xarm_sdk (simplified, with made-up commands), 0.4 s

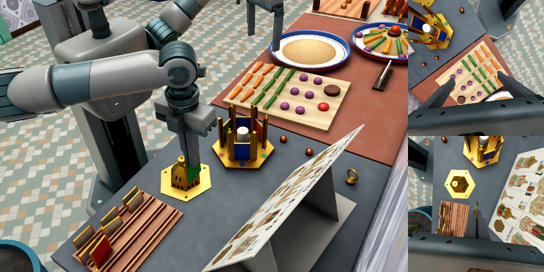R 643 -195 205, -1 0 -100, 99 15 -1, 3. L 482 339 241, 0 0 -100, -94 34 1, 128. Base. Camera 1076 -572 794, -53 52 -67, 75 66 -8
right.set_servo_cartesian([642.5, -195.5, 204.8, -179.6, 0.0, 98.4])
right.set_gripper_position(19)
left.set_servo_cartesian([481.6, 339.4, 241.4, 179.7, 0.1, -109.9])
left.set_gripper_position(850)
base.move(0.0, 0.0, 0.0)

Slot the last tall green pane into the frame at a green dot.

right.set_servo_cartesian([648.1, -76.3, 219.0, -180.1, 0.0, 97.0])
right.set_gripper_position(0)
left.set_servo_cartesian([481.6, 339.6, 241.5, 179.7, 0.1, -109.9])
base.move(-0.1, 0.1, 0.0)
